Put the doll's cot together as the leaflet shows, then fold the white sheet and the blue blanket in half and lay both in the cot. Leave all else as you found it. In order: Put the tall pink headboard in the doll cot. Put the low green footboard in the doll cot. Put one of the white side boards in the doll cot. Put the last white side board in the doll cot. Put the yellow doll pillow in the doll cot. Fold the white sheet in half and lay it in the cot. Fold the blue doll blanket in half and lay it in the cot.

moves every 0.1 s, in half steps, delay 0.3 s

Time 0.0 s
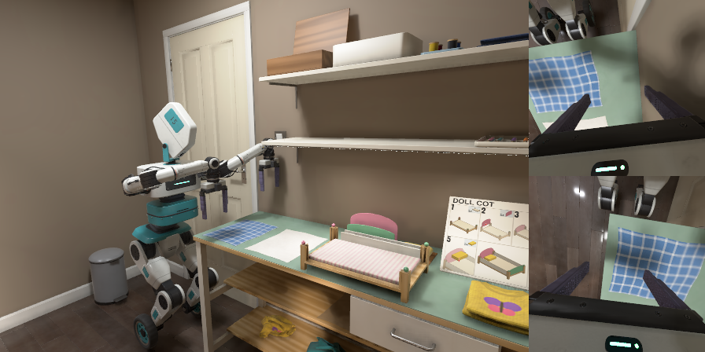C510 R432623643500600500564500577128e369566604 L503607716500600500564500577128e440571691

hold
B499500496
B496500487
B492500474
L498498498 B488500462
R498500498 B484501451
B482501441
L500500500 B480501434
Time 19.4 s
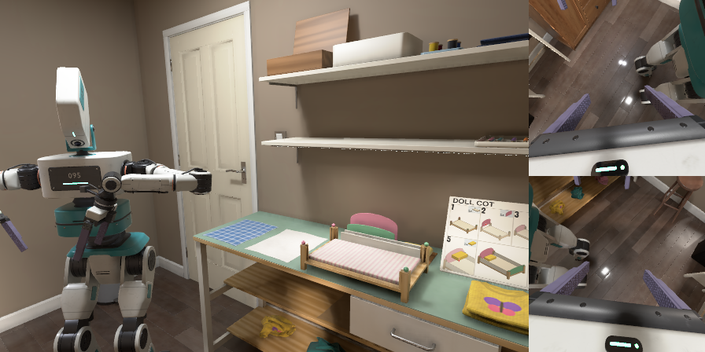C510 R281612501550587497493500400128e183559540 L343612515458591498495500600128e438560549

B543502565
B545503567
B546503569
R502500500 L502500500 B548503572
B549503575
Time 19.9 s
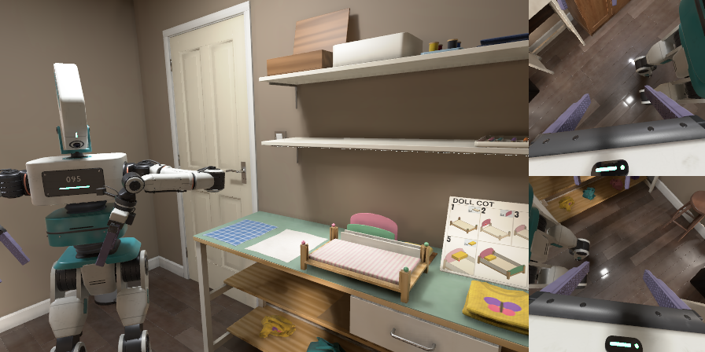C510 R309612474549587509518500402128e204559488 L365613502460591487471500596128e450560559

B550504577
B552504578
B553504579
B554504581
B554504583
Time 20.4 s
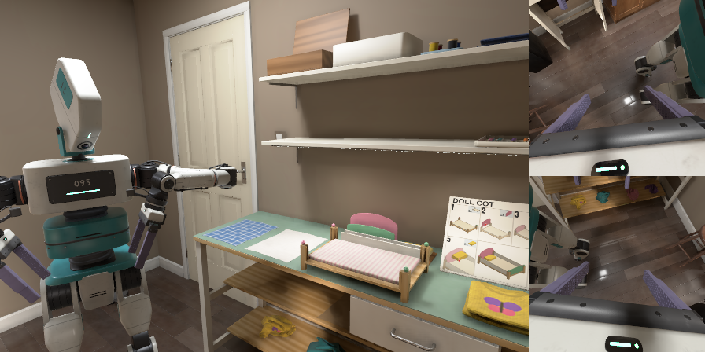C510 R345612453545587522543500410128e235559445 L392612496464591477447500585128e458560571

B555504583
B556504584
B556505585
B556505585
B556504585
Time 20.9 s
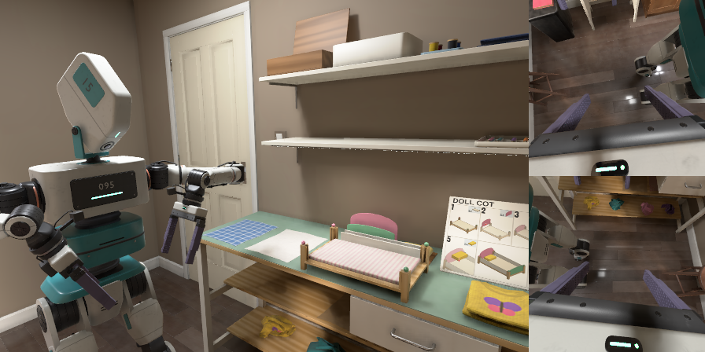C510 R400612442535587536572500430128e306559393 L429612498474591466421500561128e465560593

B556504585
B556505584
B556505584
B555504584
B554504583
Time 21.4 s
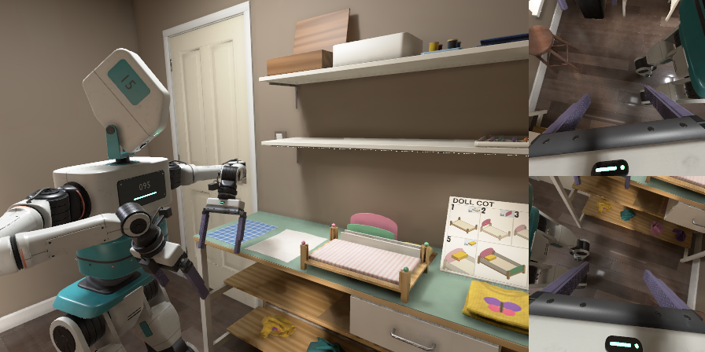C510 R447612448522587544589500454128e364559375 L458612510485591460406500535128e465560609

B553504581
B553504580
B552504578
B551503577
B549503575
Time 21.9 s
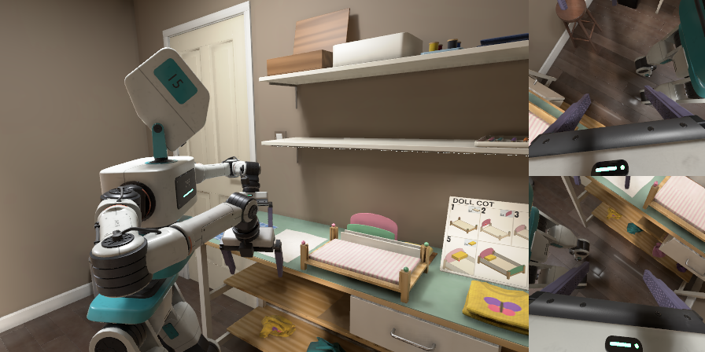C510 R497612472506587549599500488128e452559376 L487613535500591458400500500128e457560632

B548503573
B547503570
B545503568
B543503565
L498500500 B541502563
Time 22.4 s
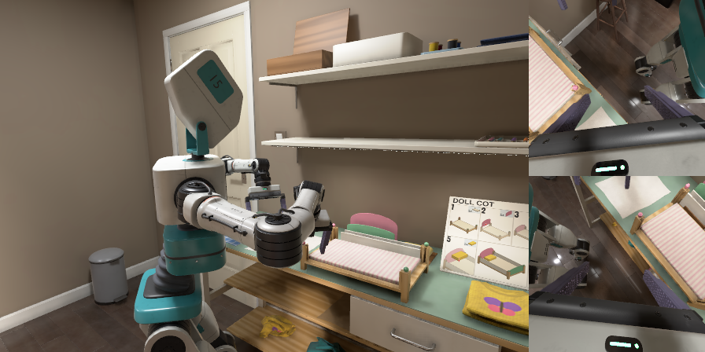C510 R530612504491587549599500517128e515559400 L502613561512591459404500472128e446560646

B540502560
B538502556
B535502553
B533502550
B531501547
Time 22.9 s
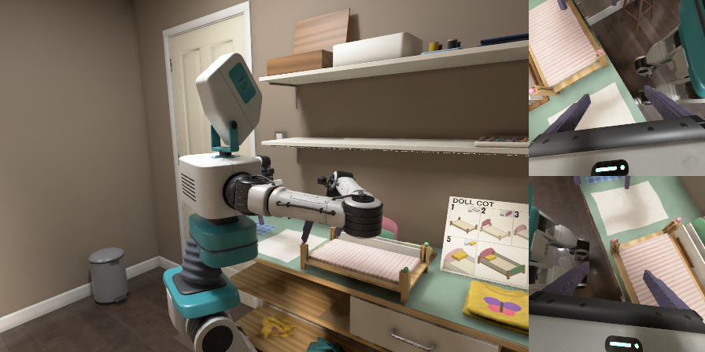C510 R549612537480587545592500540128e559559432 L509613585521591463414500450128e434560654

B528501543
R500500498 B526501539
B523501535
B521500531
B518500527
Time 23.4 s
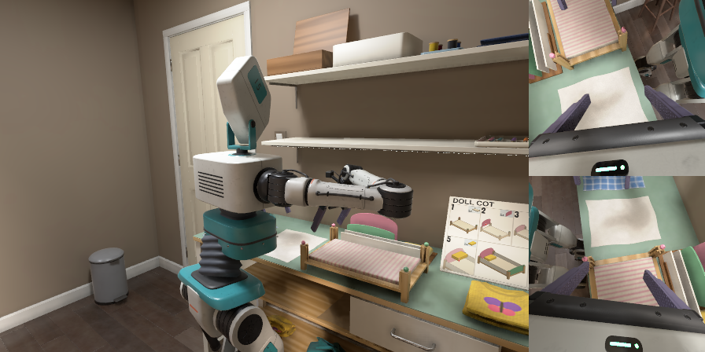C510 R558612564472587541583500556128e586559462 L510613604528591468424500435128e424560659

B515500523
L500500500 B513500520
B510500515
L502500498 B507500511
R500500498 B504500507
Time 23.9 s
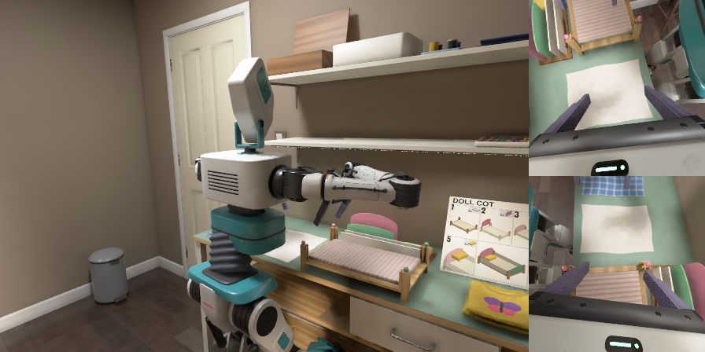C510 R561612579468587538577500564128e600559481 L509613615531591471431500428128e418560660

hold
L500500500
hold
hold
hold
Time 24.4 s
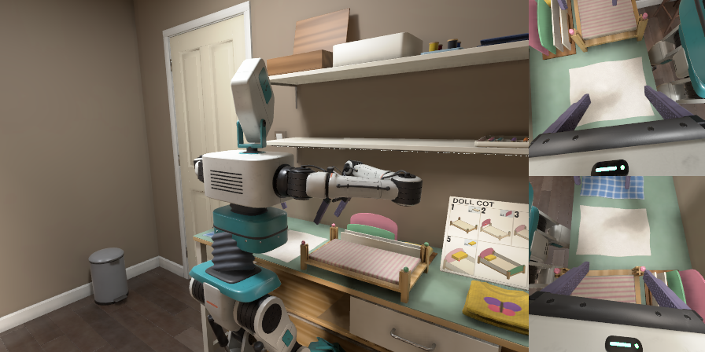C510 R562612583467587538576500565128e602559485 L509613617531591471433500426128e417560661

R525500514500498500489
R550500528500496500472
R571502539500496500500
R585502545500496500460
R589502549500494500468
R591502549500494500472
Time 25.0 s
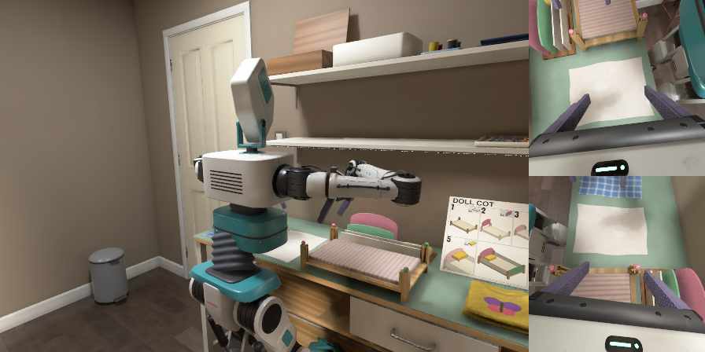C510 R567612586467587537575500567128e603559487 L509613617531591472433500426128e417560661

R593502549500494498500
R593500549502494498482
R592500551502496498500e500492574
R590502551500496498484
R585500547500496498500
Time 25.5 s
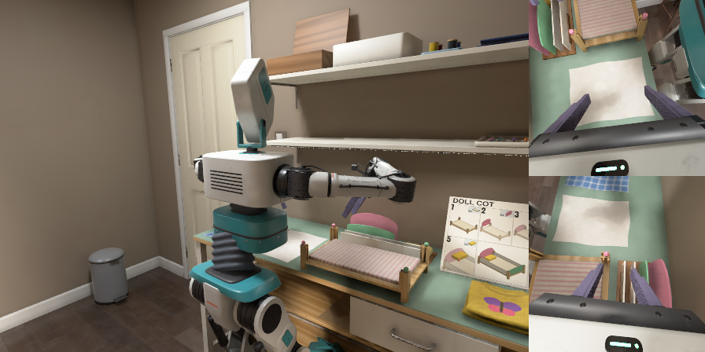C510 R594613600464587534570501571055e605562505 L509613617531591472433500426128e417560661

R575500542500496498493
R564502535500496496500
R552502528
R535500517
R516500507500500498500
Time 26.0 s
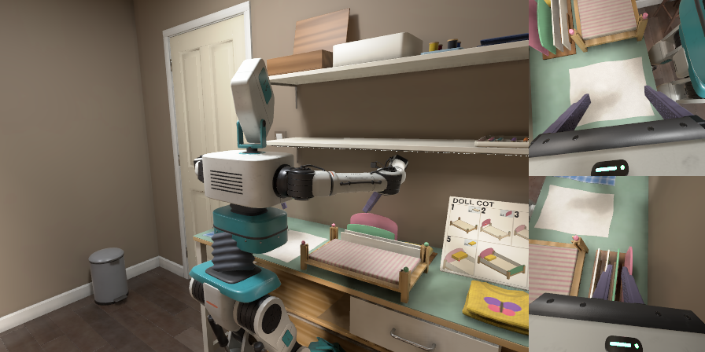C510 R617613613461586533566501575023e601559530 L509613617531591472433500426128e417560661

hold
hold
R500504500
R500526500
R502554500
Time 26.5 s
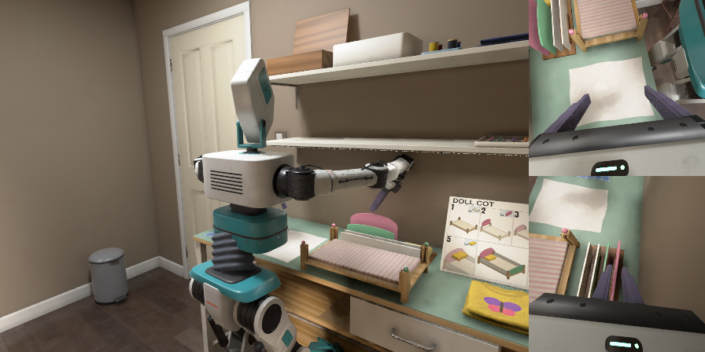C510 R622613616462586533565500576023e597558538 L509613617531591472433500426128e417560661

R502570500
R500576500
R500578502
R502578502
R502566500
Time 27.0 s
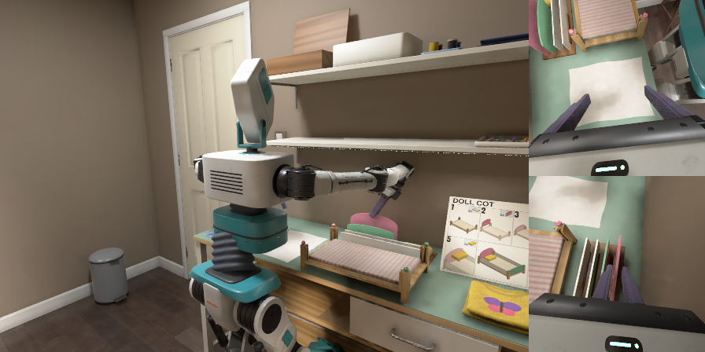C510 R623623616462586533566500576023e597563539 L509613617531591471433500426128e417560661

R502550502
R500526502
hold
hold
R502500500500500498478
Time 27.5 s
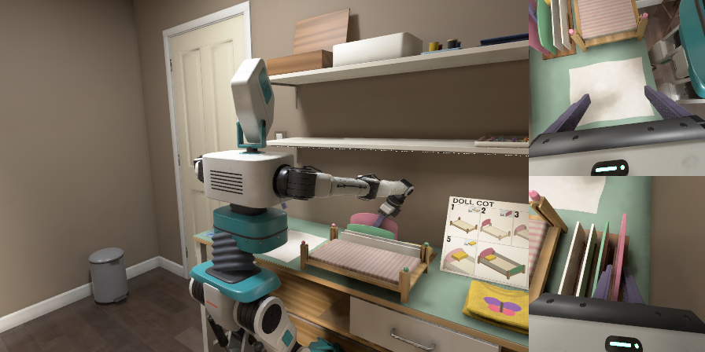C510 R623642616462586533566500575023e591571547 L509613617531591472433500426128e417560661

hold
R500500498
hold
hold
hold
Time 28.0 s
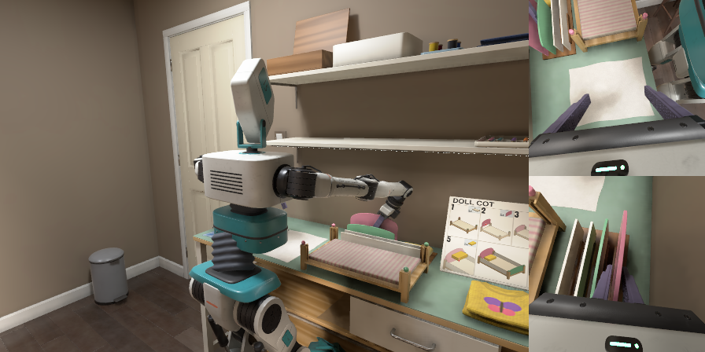C510 R623643616463587533565499576013e591571546 L509613617531591471433500426128e417560661

R500500500500500500500
hold
hold
R502474500
R502446500
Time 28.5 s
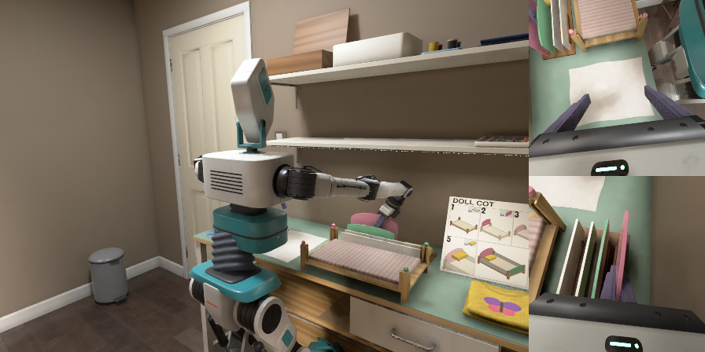C510 R622643616463587533566500575006e592571545 L509613617531591471433500426128e417560661

R500424500
R496414498
R493410491
R485414481500498502500
R469440458500494502500
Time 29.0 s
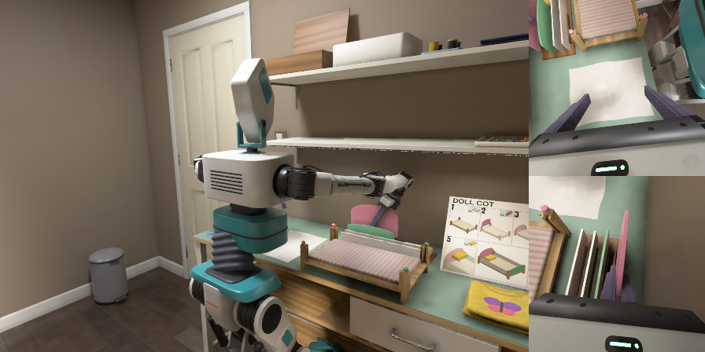C510 R623631616463587533566500575006e596567540 L509613617531591471433500426128e417560661

R455470434500488502500
R446486422500482502500
R440490421500476502500
R443492433500470502500
R450494450500464502500e502496474
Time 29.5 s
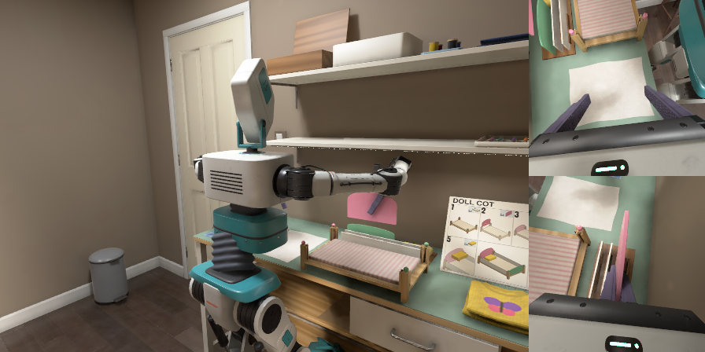C510 R615615605461587530561499579006e603561522 L509613617531591471433500426128e417560661

R455494460498462502500e501490492
R457494465498464502500
R458494467500464502500
R461492465500464500500
R459492465500464500500
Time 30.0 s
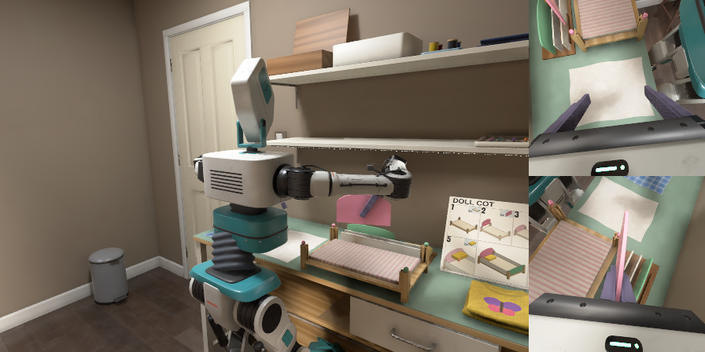C510 R599612588453587515531500595006e605560508 L509613617531591471433500426128e417560661

R458492469500464500500
R456496473500464502500
R453496478498464502500
R451498482498464500500
R451500488500466500500
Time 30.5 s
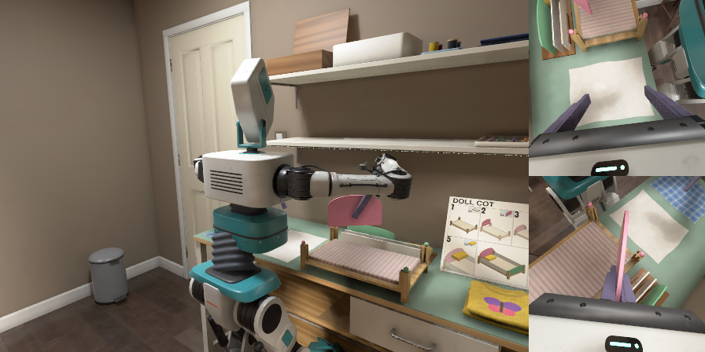C510 R588611579451587499497500600006e605560507 L509613617531591471433500426128e417560661

R448502492500466502500
R446502496500464502500
R446502498500464500500
R446502498500466500500e495490538
R448502498500466500500e495476536
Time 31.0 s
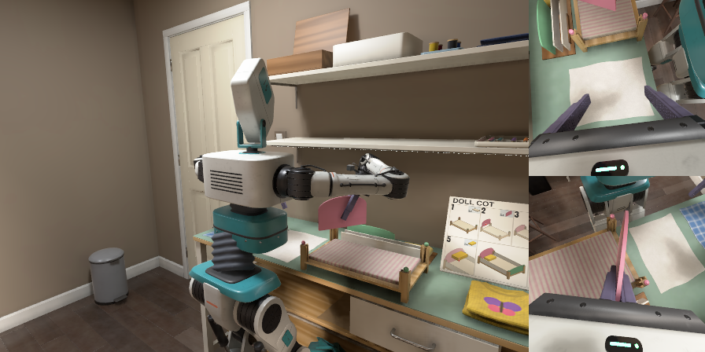C510 R574611576454587482463500593006e604561514 L509613617531591471433500426128e417560661

R448502498500466500500e493482540
R448502498500466502500e491486541
R452502498500466502500e491480543
R462502499500474500500
R472502500500482500500
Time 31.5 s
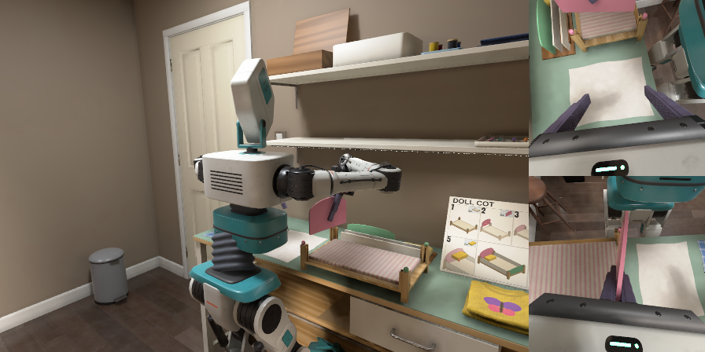C510 R560612575462587468437500577006e603558522 L509613617531591471433500426128e417560661

R486500499500490500500
R496500500
hold
hold
hold
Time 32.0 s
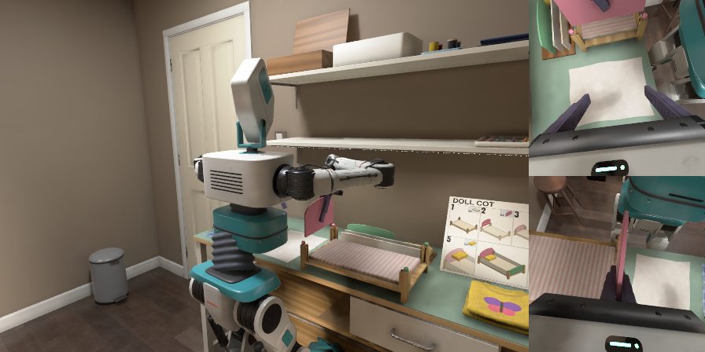C510 R552612575469587462423500564006e600556531 L509613617531591471433500426128e417560661

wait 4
R500512504506500496500
R502524506511500491500
R500524502511500491500
R498520500509500493500
R496516498506500496500
R496512496
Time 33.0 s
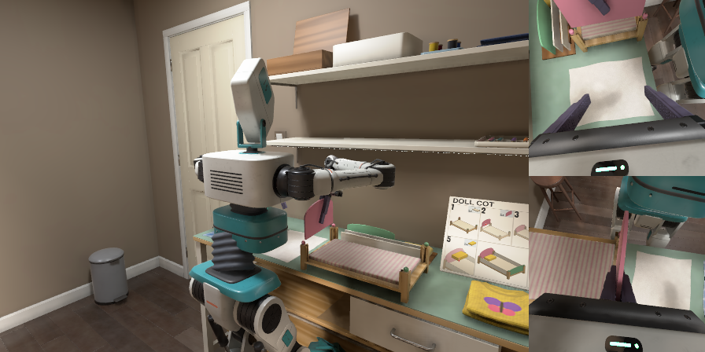C510 R553615576471589465423500564006e601556530 L509613617531591471433500426128e417560661

R496510496498500502500
R498510496494500504500
R500512498494500506500
R500514500494500506500
R500516500494500506500
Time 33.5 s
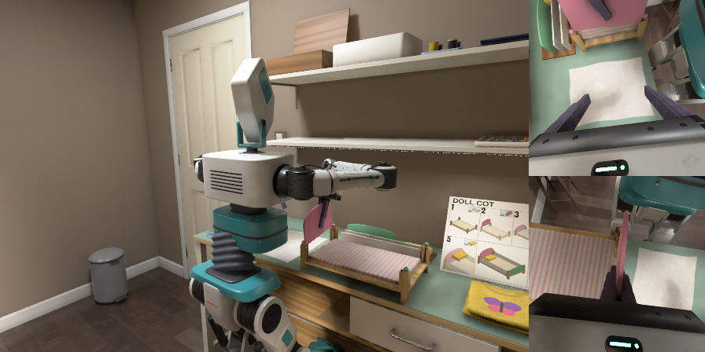C510 R552619575474591469423500564006e601558528 L509613617531591471433500426128e417560661

R500522502494500506500
R502532502494500504500
R502540502496500504500
R502542502
R502538500e498512502
